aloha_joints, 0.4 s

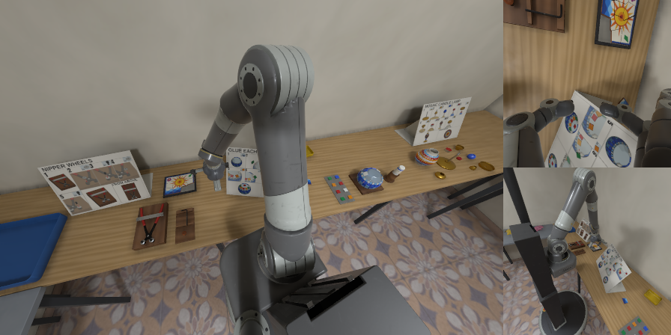R joints 14 24 28 130 -47 20 54, 526 90 198, 26 4 -96, 95 -16 25, 40, tips 0 -33 158, 30 123 158, 0 31 160, -30 122 159. Torso joints 861. Base. Head -25 53. Camera 8 125 922, 55 -26 -79, -42 -91 0
[0.250, 0.423, 0.492, 2.267, -0.825, 0.346, 0.936, 0.26, 0.000, -0.033, 0.158, 0.030, 0.123, 0.158, 0.000, 0.031, 0.160, -0.030, 0.122, 0.159, 0.861, 0.000, 0.000, 0.000, -0.436, 0.917]

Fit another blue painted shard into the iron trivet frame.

[0.522, 0.212, 0.596, 2.508, -0.620, 0.261, 0.696, 0.26, 0.000, -0.033, 0.157, 0.030, 0.125, 0.157, 0.000, 0.030, 0.160, -0.030, 0.126, 0.156, 0.860, 0.000, 0.000, 0.000, -0.434, 0.917]
